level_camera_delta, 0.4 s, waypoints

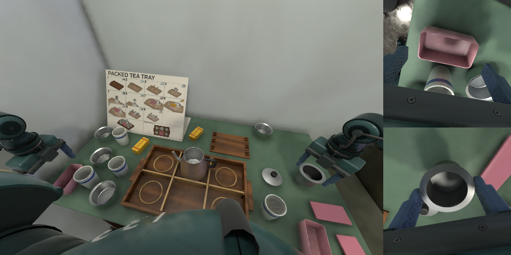R 412 436 239, 0 100 0, 51 0 -86, 75. L -458 435 247, 0 100 0, 9 0 100, 109. Base. Camera 526, 0 69 73, 100 0 0

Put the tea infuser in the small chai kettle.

R366445518500469499496 L500500500 B500500500
